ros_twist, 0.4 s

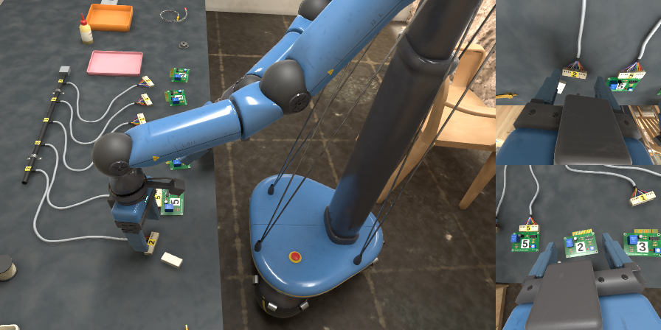R 485 157 49, 70 13 -71, 19 -98 0, 88. L 546 406 44, -14 2 -99, -18 -98 0, 68. Camera 427 864 755, -11 -67 -73, -99 5 10

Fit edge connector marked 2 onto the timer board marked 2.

right_twist: {linear: {x: 0.000, y: 0.000, z: 0.000}, angular: {x: 0.00, y: 0.00, z: 0.00}}
right_gripper: {position: 0.088}
left_twist: {linear: {x: -0.001, y: 0.017, z: 0.000}, angular: {x: 0.01, y: 0.00, z: -0.03}}
left_gripper: {position: 0.068}
